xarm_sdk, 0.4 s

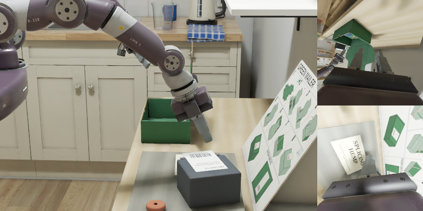R 680 -105 897, 42 5 -91, 91 -1 42, 0. L 495 435 967, 56 -55 -62, 70 72 0, 40. Base. Camera 646 -1384 1380, -7 95 -30, 100 7 -1
right.set_servo_cartesian([679.9, -105.4, 897.0, 155.0, -2.8, 90.9])
right.set_gripper_position(0)
left.set_servo_cartesian([495.0, 434.7, 966.9, 179.9, 51.8, 135.8])
left.set_gripper_position(366)
base.move(0.0, 0.0, 0.0)

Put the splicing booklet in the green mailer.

right.set_servo_cartesian([709.6, -102.0, 827.2, 154.8, -2.8, 91.0])
left.set_servo_cartesian([496.8, 434.5, 966.0, 180.0, 51.7, 135.8])
base.move(0.0, -0.2, 0.0)
